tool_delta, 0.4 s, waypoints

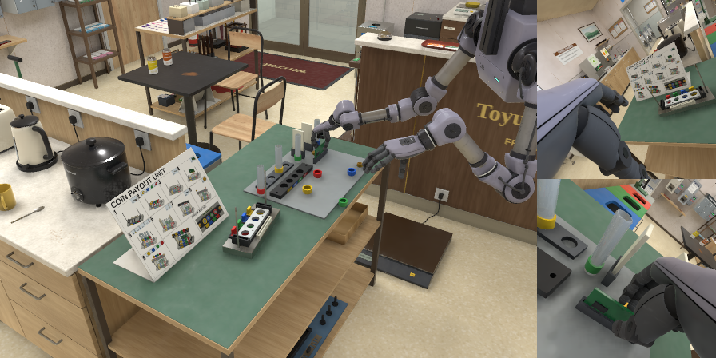R 211 1047 1919, 0 100 -1, -84 0 54, 22, tips 15 29 125, 22 66 125, 5 65 126, -11 40 66, -27 38 60. L 325 749 1219, -34 94 3, 94 33 3, 96, tips 15 12 123, 26 -105 124, 5 -106 125, -16 -106 122, -40 -102 103. Base. Camera 1116, -1 53 84, 100 3 0

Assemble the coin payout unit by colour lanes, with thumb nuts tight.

R500500500500500500485t500508500i500493500m500491500r500500500l500500499 L500500500 B500500500
